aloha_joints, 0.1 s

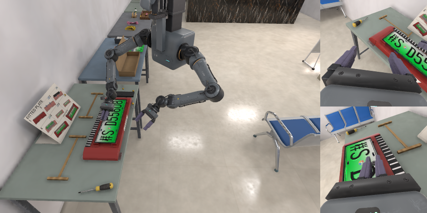R joints 63 33 -107 82 12 -18 -100, 647 -60 121, 74 51 -44, 56 -83 -2, 15. L joints 63 65 -106 124 18 -53 -101, 515 238 196, 84 -9 -53, -10 -100 1, 94. Torso joints 547. Base. Camera 1020 943 1100, -53 -54 -66, -72 69 1
[1.095, 1.142, -1.857, 2.164, 0.306, -0.917, -1.761, 1.00, 1.107, 0.582, -1.864, 1.435, 0.215, -0.320, -1.745, 0.16, 0.547, 0.000, 0.000, 0.000]

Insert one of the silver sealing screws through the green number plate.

[1.095, 1.142, -1.857, 2.164, 0.306, -0.916, -1.761, 1.00, 1.088, 0.553, -1.866, 1.386, 0.254, -0.304, -1.764, 0.00, 0.547, 0.000, 0.000, 0.000]
